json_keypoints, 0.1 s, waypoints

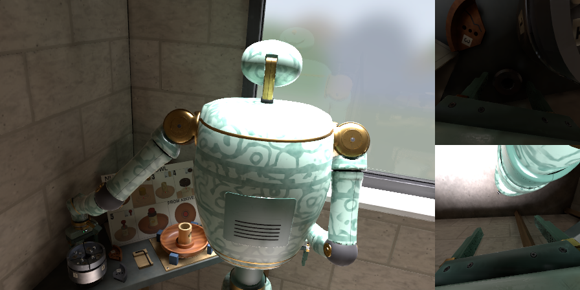R 179 -157 39, 0 1 -100, 0 100 1, 110. L 111 639 23, -3 -3 -100, -81 59 1, 80. Base. Camera -941 53 953, 92 8 -38, 11 -99 5
{"right": {"points": [178.5, -157.3, 158.6, 178.8, -221.6, 38.2, 178.9, -91.6, 39.0]}, "left": {"points": [115.4, 643.1, 143.1, 71.1, 668.3, 23.5, 151.9, 609.8, 22.9]}, "base": [0.0, 0.0, 0.000]}

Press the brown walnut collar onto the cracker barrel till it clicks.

{"right": {"points": [178.7, -156.9, 158.5, 178.7, -221.8, 38.5, 178.7, -91.8, 38.5]}, "left": {"points": [115.2, 643.0, 137.4, 71.3, 668.7, 17.8, 152.0, 610.1, 17.2]}, "base": [0.1, 0.1, -0.001]}
